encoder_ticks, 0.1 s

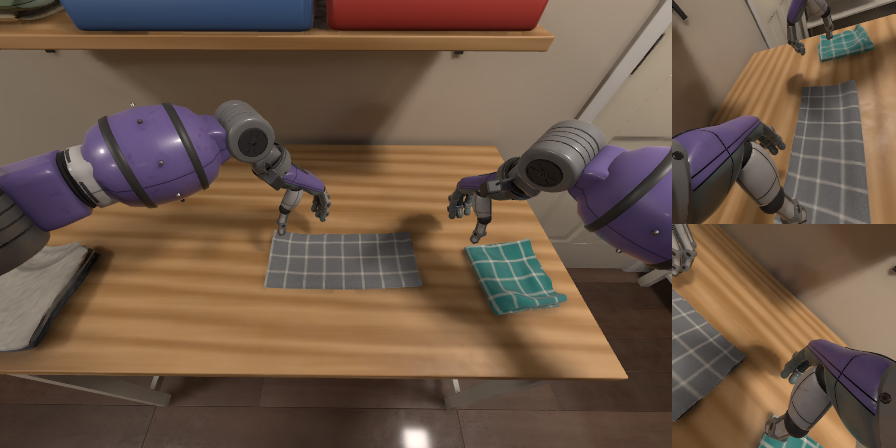R joints 73 60 -56 107 56 -71 33, 500 -256 887, -20 -4 -98, 96 17 -20, 60, tips 15 9 124, 21 84 125, 4 84 125, -12 85 122. L joints 95 36 -81 92 77 -64 5, 511 67 882, -22 13 -97, -60 77 24, 80, tips 15 1 124, 21 -94 125, 4 -94 126, -12 -94 122. Torso joints 441. Base. Head 0 52. Camera 158 0 1318, 62 0 -78, 0 -100 0
2877,2726,1410,3268,2688,1242,2422,60,15,9,124,21,84,125,4,84,125,-12,85,122,3125,2456,1123,3097,2921,1321,2103,80,15,1,124,21,-94,125,4,-94,126,-12,-94,122,441,0,0,2048,2049,2634

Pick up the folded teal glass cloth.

2837,2786,1424,3301,2683,1302,2427,60,15,9,124,21,84,125,4,84,125,-12,85,122,3106,2456,1130,3110,2938,1351,2017,80,15,1,124,21,-94,125,4,-95,126,-12,-95,122,441,0,0,2048,2048,2634
